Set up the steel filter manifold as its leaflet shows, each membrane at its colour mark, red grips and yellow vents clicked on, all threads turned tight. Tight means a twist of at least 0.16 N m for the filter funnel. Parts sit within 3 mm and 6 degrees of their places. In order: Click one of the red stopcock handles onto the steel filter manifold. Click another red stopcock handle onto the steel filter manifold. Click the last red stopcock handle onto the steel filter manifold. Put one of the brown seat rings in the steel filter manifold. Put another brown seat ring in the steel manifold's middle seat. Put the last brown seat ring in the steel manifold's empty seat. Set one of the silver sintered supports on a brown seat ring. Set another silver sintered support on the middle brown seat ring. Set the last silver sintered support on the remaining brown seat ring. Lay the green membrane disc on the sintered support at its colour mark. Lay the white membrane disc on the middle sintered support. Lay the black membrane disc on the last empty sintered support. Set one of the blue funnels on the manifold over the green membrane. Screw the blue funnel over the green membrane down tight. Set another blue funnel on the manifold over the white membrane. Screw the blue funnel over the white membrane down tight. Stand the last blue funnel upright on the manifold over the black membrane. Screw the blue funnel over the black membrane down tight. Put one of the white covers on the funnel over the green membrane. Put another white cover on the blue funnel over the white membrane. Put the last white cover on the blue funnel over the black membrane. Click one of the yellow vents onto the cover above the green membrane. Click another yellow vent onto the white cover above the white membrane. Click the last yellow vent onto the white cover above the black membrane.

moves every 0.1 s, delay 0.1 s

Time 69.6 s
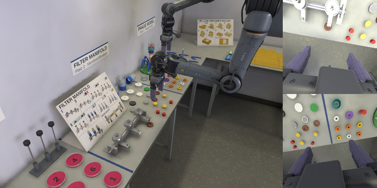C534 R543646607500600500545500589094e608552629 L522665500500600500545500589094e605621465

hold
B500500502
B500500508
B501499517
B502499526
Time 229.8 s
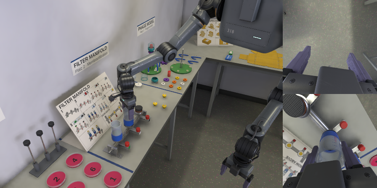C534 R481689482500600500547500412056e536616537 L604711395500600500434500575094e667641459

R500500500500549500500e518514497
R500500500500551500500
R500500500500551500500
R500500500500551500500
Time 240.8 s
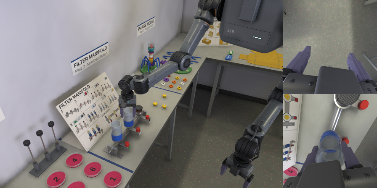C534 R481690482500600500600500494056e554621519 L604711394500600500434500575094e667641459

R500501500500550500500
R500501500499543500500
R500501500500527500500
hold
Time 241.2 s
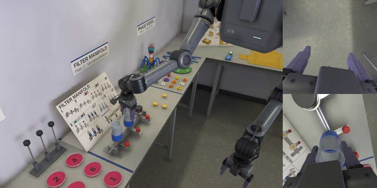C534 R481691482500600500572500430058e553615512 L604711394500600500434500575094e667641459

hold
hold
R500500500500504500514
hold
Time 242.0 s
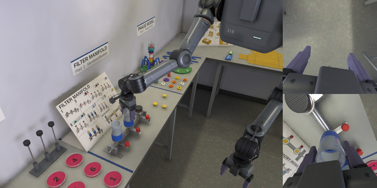C534 R481691482501600500564500423071e552614511 L604711394500600500434500575094e667641459

R500498500499491500500
R500495500499474500500
R500493501500460500500e501510513
R499491500500452500500e500513518
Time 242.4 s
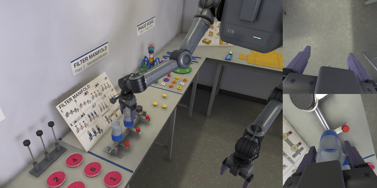C534 R481690482500600500577499436071e552615512 L604711394500600500434500575094e667641459

R500490500500449500500
R500490500500449500500
R500491500500449500500
R500491500500448500500
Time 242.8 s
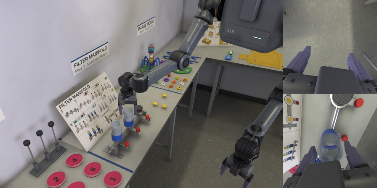C534 R481685482500600500600500507071e552621520 L604711395500600500434500575094e666641459

R500490500500450500500
R500491500499454500500
R500491501499466500500
R500490503500485500500
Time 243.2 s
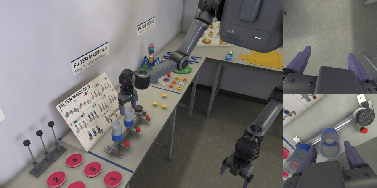C534 R481681482500600500567500574071e553625528 L604711395500600500434500575094e666641459

R499489514500497502500
R499489533500500506500
R500493547500501508500
R500498553500501508500
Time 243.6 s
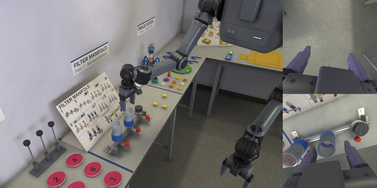C534 R481676489495600500556503583071e554629538 L604711394500600500434500575094e666641459

R499501553500500508500
R499503553500500508500
R499505554501500508500
R499507553501498507500
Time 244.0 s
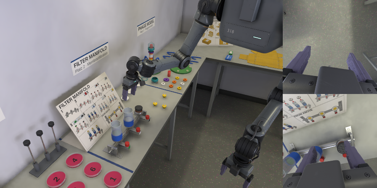C534 R480676510484599500556509583071e562636555 L604711394500600500434500575094e666641459

R500508553503494506500
R500508553506489507500
R499509554509484507500
R500510554510481506500
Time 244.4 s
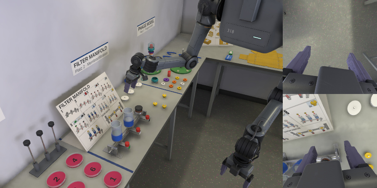C534 R480679537472596502546512588071e576640561 L604711394500600500434500575094e666641459

R500510554512478505500
R500510553513477503500
R500510554514476502500
R500510553515475501500
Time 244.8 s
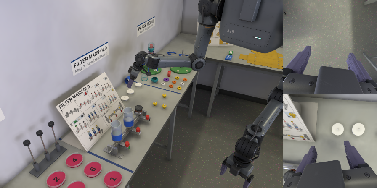C534 R479684561464593507515498599071e588641560 L604711394500600500434500575094e666641459

R501512553516475499500
R501512554516475497500
R501512554516475496500
R502512553516475495500
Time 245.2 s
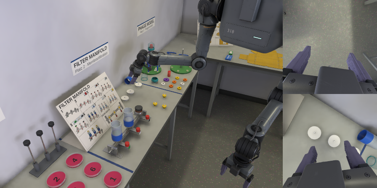C534 R479689585461591514476475594071e590641564 L604711394500600500434500575094e666641459

R502513553515476493500
R502513553514478492500
R502514553513479492500
R503514552511480491500
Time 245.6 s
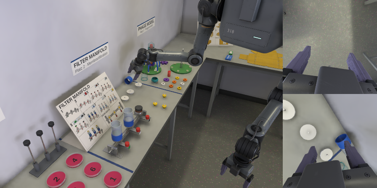C534 R480694605463591520445461574071e588639577 L604711394500600500434500575094e666641459

R502513547509484490500
R502511541507488492500
R502509530505491494500
R502507519503494496500
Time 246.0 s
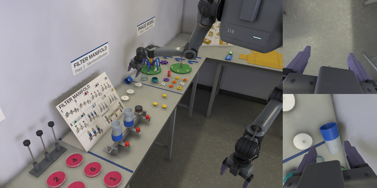C534 R480700630469592525421461547071e582634590 L604711395500600500434500575094e666641459

R500503510502497498500
hold
R500500500
hold
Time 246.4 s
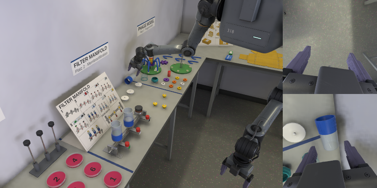C534 R481702635471592527417462540071e580632594 L604711394500600500434500575094e667641459

hold
R498507501
R495516502
R492521504
R491524504
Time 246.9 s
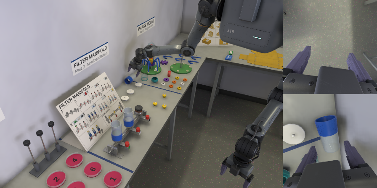C534 R480706636472592527417462541071e578632595 L604711394500600500434500575094e667641459

R491523504
R492521503
R495514502
R497508502
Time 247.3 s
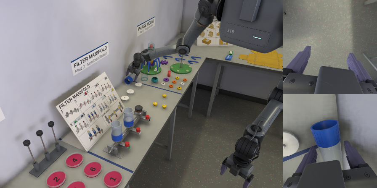C534 R476716637472592527417462541071e569629595 L604711394500600500434500575094e667641459

hold
R500501500
hold
R500500500500500499475
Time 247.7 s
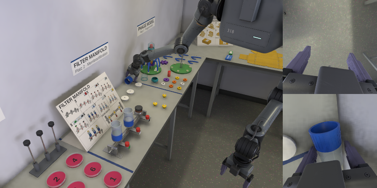C534 R475718638471592527417462541071e567628595 L604711395500600500434500575094e667641459

hold
hold
hold
hold
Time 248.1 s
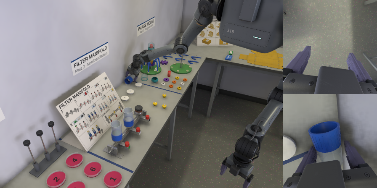C534 R475718638472592527416463540071e566628595 L604711395500600500434500575094e667641459

hold
hold
hold
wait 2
R501496499
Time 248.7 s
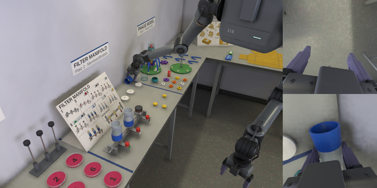C534 R475718638472592527416463541056e566628595 L604711394500600500434500575094e667641459

R503491496
R507482489499496501500
R510475479499491503500
R511475467499485504500e539512491
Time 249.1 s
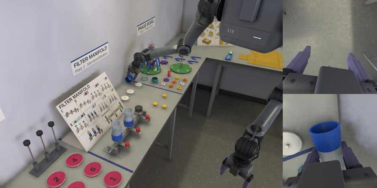C534 R477712634470592525415462537056e572630595 L604711394500600500434500575094e667641459

R509478456500479506500
R506480450501475508500
R505481449501473510500
R504483449502471512500e534500500
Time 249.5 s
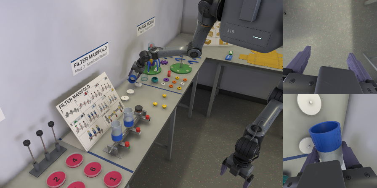C534 R481702615455588514412453508056e589634593 L604711394500600500434500575094e667641459

R503484448505470513500e532497502
R503484446507470515500e531495504
R503484447508471517500e529493504
R504485449510472519500e526494502
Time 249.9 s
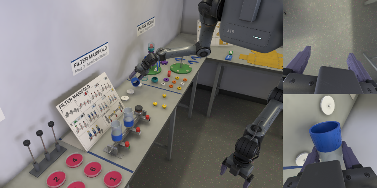C534 R483695592435576495429438467056e604633594 L604711394500600500434500575094e667641459

R504486449512474521500
R503486449513476523500
R503486450514478523500
R504485450516480524500
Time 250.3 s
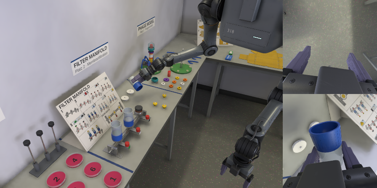C534 R485689572420557481465430437056e614631594 L604711394500600500434500575094e666641459

R505486450517482526500e507503489
R505487449517484526500e503505486
R505487447517487526500
R505487448517490526500
